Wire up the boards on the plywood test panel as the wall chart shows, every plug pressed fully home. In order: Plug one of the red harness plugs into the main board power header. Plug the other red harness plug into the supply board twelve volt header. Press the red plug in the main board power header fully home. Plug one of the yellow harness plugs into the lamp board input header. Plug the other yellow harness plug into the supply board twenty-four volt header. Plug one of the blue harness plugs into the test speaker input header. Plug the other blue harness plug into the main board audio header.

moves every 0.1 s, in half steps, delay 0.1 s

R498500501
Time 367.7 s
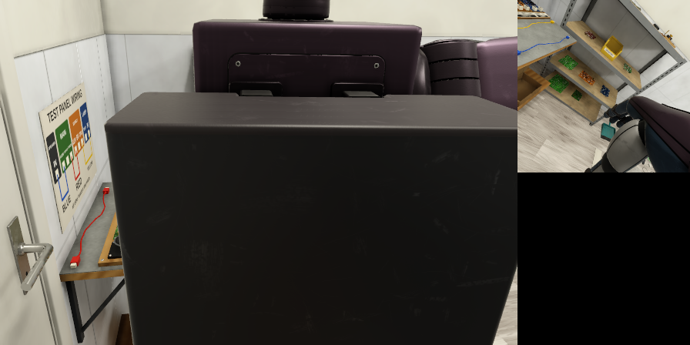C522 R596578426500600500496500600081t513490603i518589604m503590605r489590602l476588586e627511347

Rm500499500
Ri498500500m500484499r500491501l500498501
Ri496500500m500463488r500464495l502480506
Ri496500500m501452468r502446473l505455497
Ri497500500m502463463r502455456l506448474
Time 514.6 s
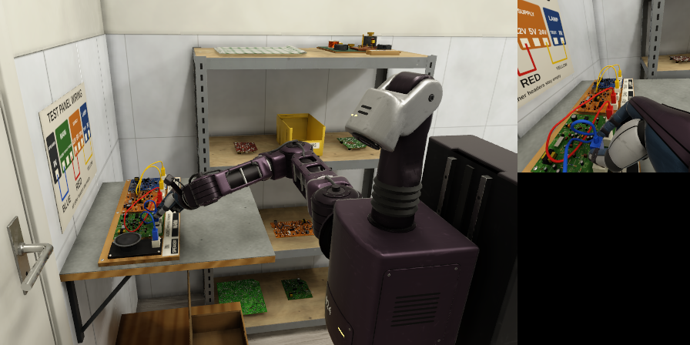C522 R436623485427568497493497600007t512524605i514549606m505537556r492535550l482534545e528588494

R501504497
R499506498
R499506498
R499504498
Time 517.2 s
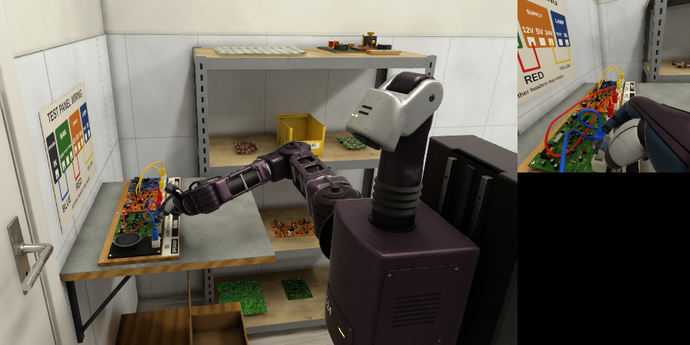C522 R436626484427568500491490599001t514534602i512556606m505538553r492536547l482535543e528588494

hold
hold
Rt502531481
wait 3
Rt501531481i513447457
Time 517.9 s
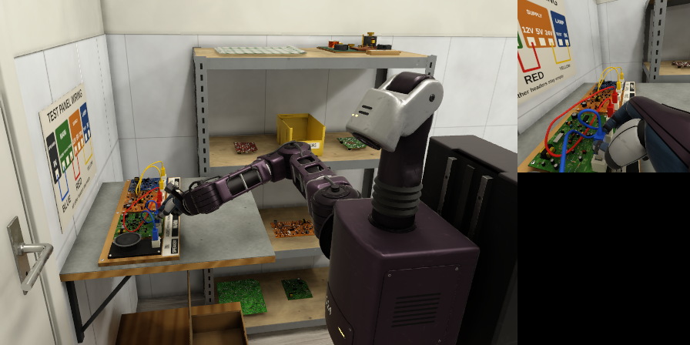C522 R436626484427568500491490599001t513533602i512556606m505538553r492536547l482535543e528588494

hold
hold
hold
R501502502
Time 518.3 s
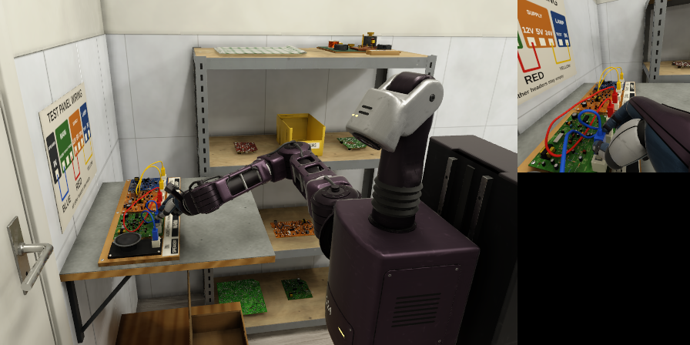C522 R436625484427568500491490599001t513533602i512556606m505538553r492536547l482535543e528588494

Rt500531482i512447457
R499500498
R500500494
R499504492502500499500
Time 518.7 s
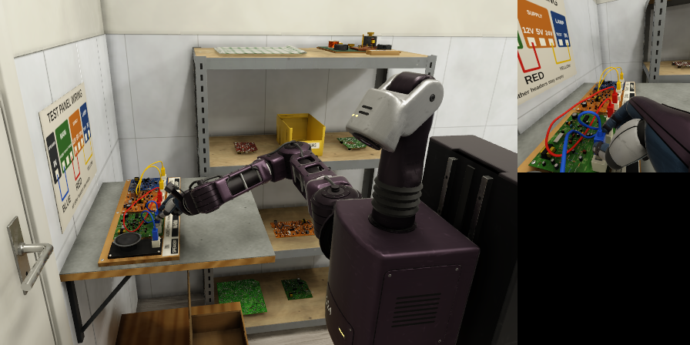C522 R436625484427568500491491599002t511532603i513555606m505538553r492536547l482535543e528588494

R499510492507500501500
R500514494509500501500
R500516494508500499500e490498497
R500518494506500500500
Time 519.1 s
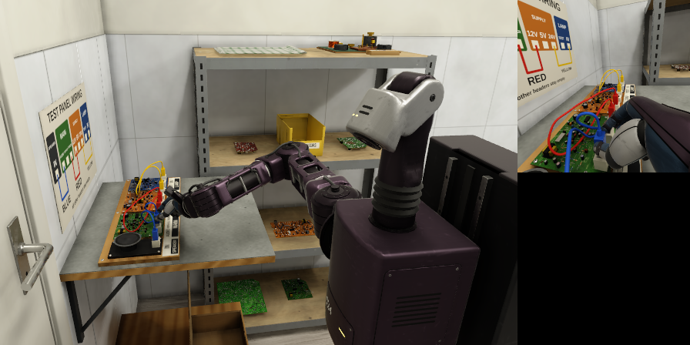C522 R436626483426567503492486599001t511534602i513556606m505538553r492536547l482535543e526588494

R500520494506500500500e490502497
R500522494506500498500t501529483i511446456e491506499
R498520496506500498500e493506499
R500520500506500500500e496504500
